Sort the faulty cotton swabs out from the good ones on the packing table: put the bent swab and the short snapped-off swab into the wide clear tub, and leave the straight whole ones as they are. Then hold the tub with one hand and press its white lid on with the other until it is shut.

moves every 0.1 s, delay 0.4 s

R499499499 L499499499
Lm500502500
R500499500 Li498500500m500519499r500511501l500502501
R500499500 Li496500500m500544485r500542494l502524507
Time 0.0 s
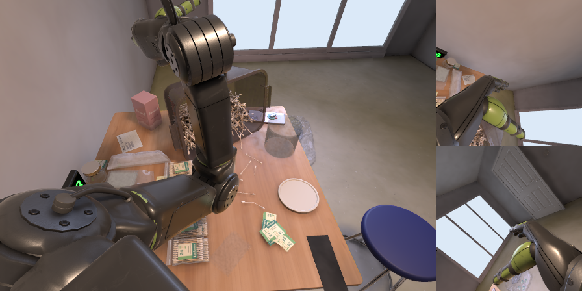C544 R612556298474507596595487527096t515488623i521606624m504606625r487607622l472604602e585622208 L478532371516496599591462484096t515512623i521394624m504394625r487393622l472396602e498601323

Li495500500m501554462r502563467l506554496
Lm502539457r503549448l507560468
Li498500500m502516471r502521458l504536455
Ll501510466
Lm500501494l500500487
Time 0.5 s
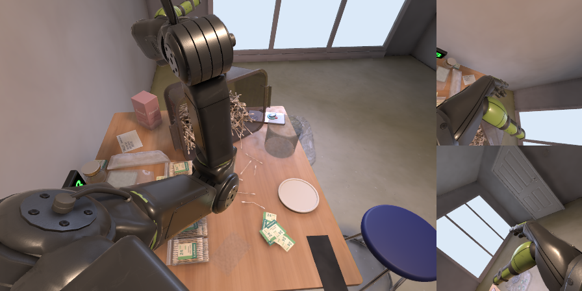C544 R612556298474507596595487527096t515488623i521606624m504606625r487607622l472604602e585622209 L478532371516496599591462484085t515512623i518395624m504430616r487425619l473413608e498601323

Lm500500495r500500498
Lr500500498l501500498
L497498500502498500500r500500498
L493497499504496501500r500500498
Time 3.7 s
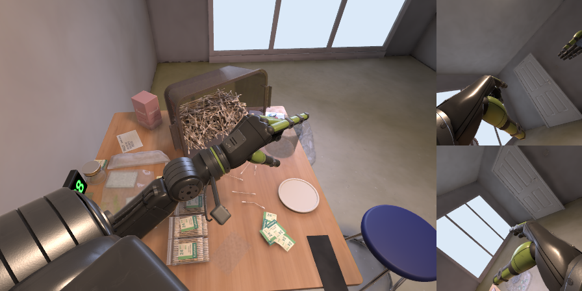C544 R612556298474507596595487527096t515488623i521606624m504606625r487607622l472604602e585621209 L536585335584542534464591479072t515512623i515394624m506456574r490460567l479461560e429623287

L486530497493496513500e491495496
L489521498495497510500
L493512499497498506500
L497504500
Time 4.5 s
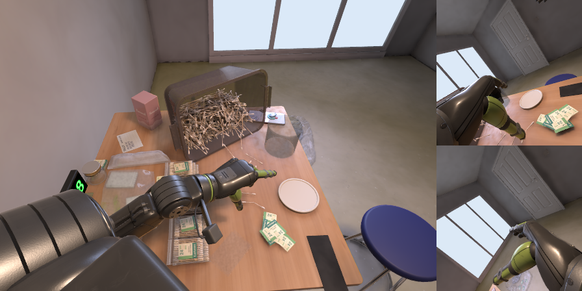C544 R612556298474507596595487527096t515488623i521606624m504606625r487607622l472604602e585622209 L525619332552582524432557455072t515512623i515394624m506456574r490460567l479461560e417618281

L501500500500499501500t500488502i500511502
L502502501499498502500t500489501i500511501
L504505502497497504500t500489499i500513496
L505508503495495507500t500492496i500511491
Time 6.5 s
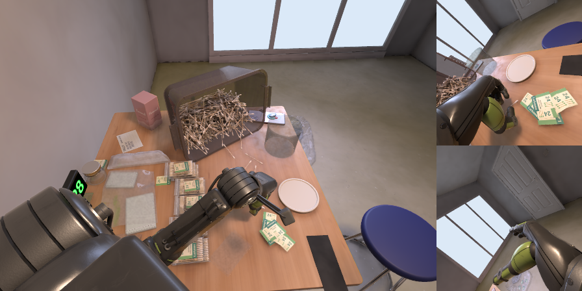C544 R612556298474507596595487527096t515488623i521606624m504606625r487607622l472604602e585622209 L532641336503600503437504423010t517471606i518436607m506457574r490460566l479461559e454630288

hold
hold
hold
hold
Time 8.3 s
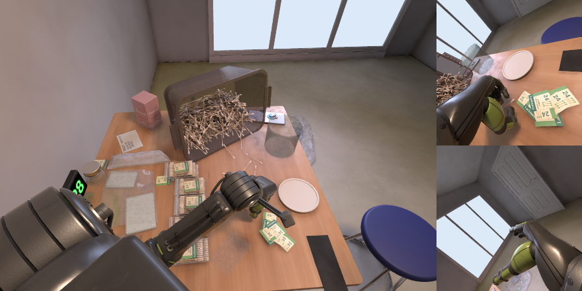C544 R612556298474507596595487527096t515488623i521606624m504606625r487607622l472604602e585622209 L532647336501600502437502422010t517471607i518435608m506457574r490460566l479461559e454630287

L501504502
L500504503
L499504504
L499504504
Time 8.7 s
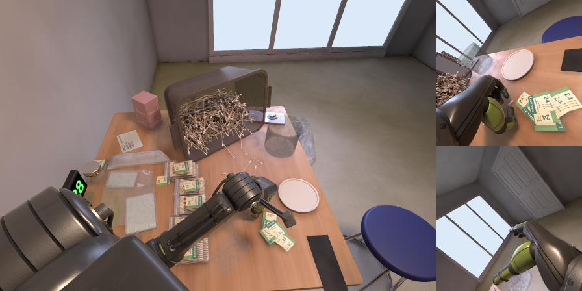C544 R612556298474507596595487527096t515488623i521606624m504606625r487607622l472604602e585622209 L533649337501600501438502422010t517471607i518435608m506457574r490460566l479461559e454630287

L500504503
L500504503
L500504503
L499499499
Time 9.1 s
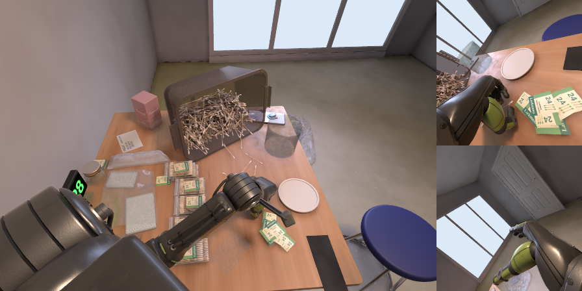C544 R612556298474507596595487527096t515488623i521606624m504606625r487607622l472604602e585622209 L533651339501600501438502422010t517471607i518435608m506457574r490460566l479461559e454630287

L499499498
hold
hold
hold
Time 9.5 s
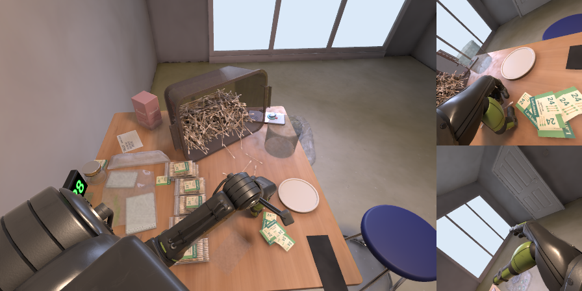C544 R612556298474507596595487527096t515488623i521606624m504606625r487607622l472604602e585622209 L534651340501600501438502422010t518471606i518436607m506457574r490460566l479461559e454630288

Li499500500
L500500500
L500501500
Lt500495500i501505500
hold
L500501500499500500500i501505500
Lt500498500i500505500
hold
Lt500498500i500504500
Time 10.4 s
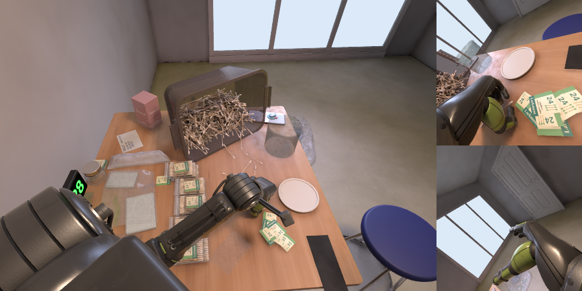C544 R612556298474507596595487527096t515488623i521606624m504606625r487607622l472604602e585622209 L534651339501600501438502422007t517469606i518438608m506457574r490460566l479461559e454630288

Lt500497500i500504500
Li500504500
Lt500497500i500504500
L499502500t500497500
Lt500496500i500500501
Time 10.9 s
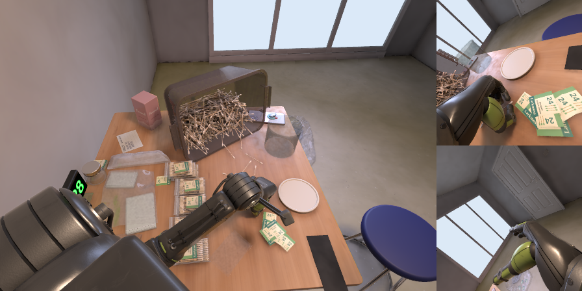C544 R612556298474507596595487527096t515488623i521606624m504606625r487607622l472604602e585622209 L534651339501600501438501422000t517465606i519443607m506457574r490460566l479461559e454630288

L499501499t500499499i500501499
Lt501498498i501503498m500500498r500500498l500500498
Li501504498m500500497r500500497
Lt501497499m500500497r500500497l500500497
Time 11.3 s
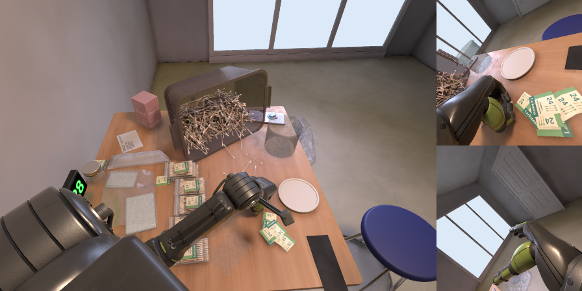C544 R612556298474507596595487527096t515488623i521606624m504606625r487607622l472604602e585622209 L534651339501600501438501422000t517462607i519447608m506457574r490460566l479461559e454630288

Lt500497499i500504499m500500497r500500497
Lt500496498m500500497l501499498
Li501505498m500500497r500499497l501499498
Lt501495497i501506497m500500497l500499498
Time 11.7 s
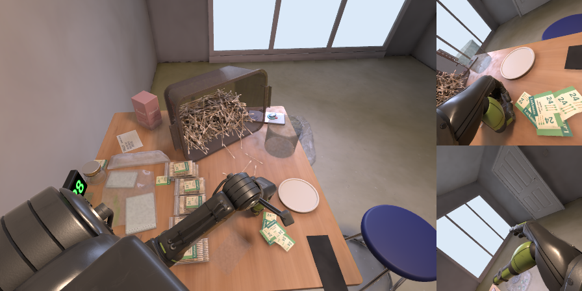C544 R612556298474507596595487527096t515488623i521606624m504606625r487607622l472604602e585622209 L534651339501600501438501422000t518462606i519447607m506457573r490460564l479461558e454630288

L500499500
Lt501494497m500500497r500499497l500500498
L500497501
L500493502m500499497l500499498
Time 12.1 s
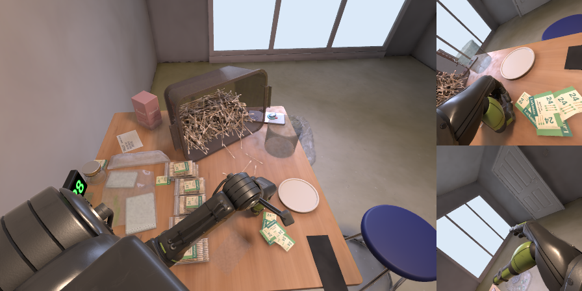C544 R612556298474507596595487527096t515488623i521606624m504606625r487607622l472604602e585622209 L534651339501600501438501422000t518462606i519447608m506456569r490460561l479460555e454630288

L501487506502499499500
L503481511503499498500r499499499l500499499
L506475518505500496500
L508469525507500495500
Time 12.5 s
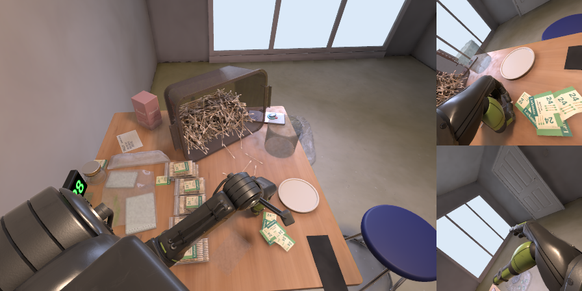C544 R612556298474507596595487527096t515488623i521606624m504606625r487607622l472604602e585622209 L534651339501600500438501422000t518462606i519448608m506456565r490459557l478459553e454630288

L509465531508499494500
L510463533508499493500
L511462534508500493500
L512463535508500493500
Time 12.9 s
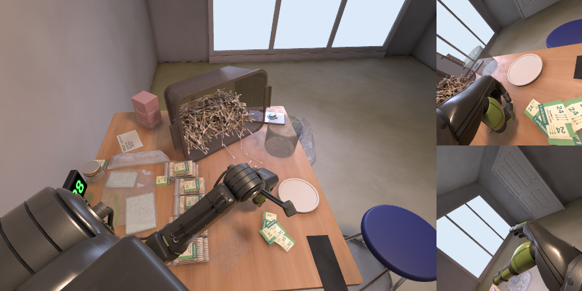C544 R612556298474507596595487527096t515488623i521606624m504606625r487607622l472604602e585622209 L535644344504600505438506421000t518462606i519448608m506455563r490458556l478458551e457629291

L512467537507500493500
L513472539505500493500
L516478541501500493500
L519485544498501494500
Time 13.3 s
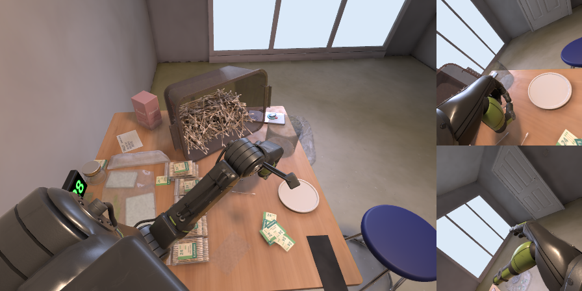C544 R612556298474507596595487527096t515488623i521606624m504606625r487607622l472604602e585622209 L539630356512598515440519422000t518462606i519448608m506455563r490458556l478458551e462626301

L520491546496502495500
L520494547494502495500
L519495544494501495500
L518496539494501496500
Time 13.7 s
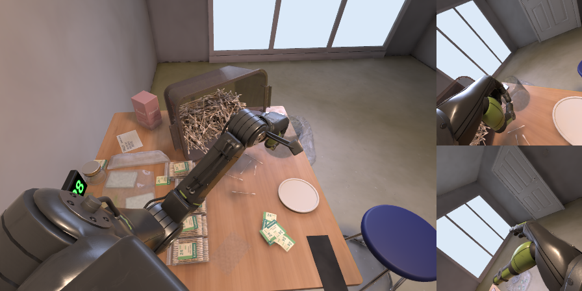C544 R612556298474507596595487527096t515488623i521606624m504606625r487607622l472604602e585622209 L546617375523595522443531424000t518462606i519448608m506455563r490458556l478458551e469621311

L514497529496501497500
L509497518498501497500
L504499509
L501499503
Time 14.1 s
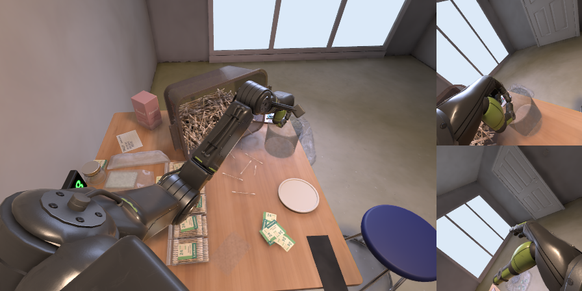C544 R612556298474507596595487527096t515488623i521606624m504606625r487607622l472604602e585622208 L555614394529595514443529423000t518462606i519448608m506455563r490458556l478458551e478610323

L500499500500500500500
hold
hold
hold
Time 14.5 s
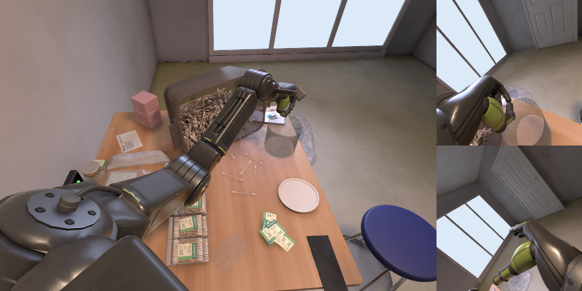C544 R612556298474507596595487527096t515488623i521606624m504606625r487607622l472604602e585622208 L560613403533594509443527423000t518462606i519448608m506455563r490458556l478458551e483603328

L501499498
L503500496
L505503494
L506505493
L505509493
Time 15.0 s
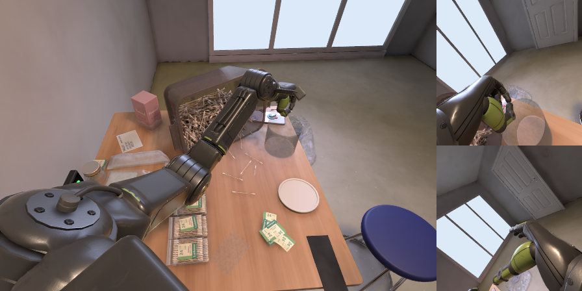C544 R612556298474507596595487527096t515488623i521606624m504606625r487607622l472604602e585622208 L560613404533594509443527423000t518462606i519448608m506455563r490458556l478458551e483603329

L504513494
L502517496
L501519498
L500519499
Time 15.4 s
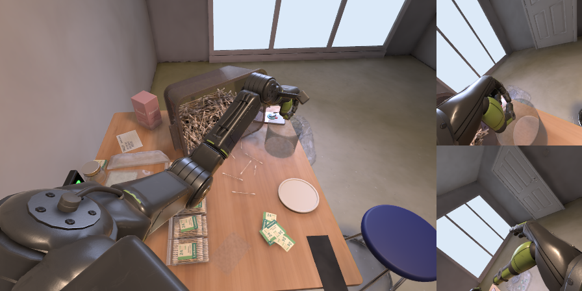C544 R612556298474507596595487527096t515488623i521606624m504606625r487607622l472604602e585622208 L562615402533594509443527423000t518462606i519448608m506455563r490458556l478458551e484604327

L500518499
L499516499t500494498i501506496r500499499
L499513499
L499509500
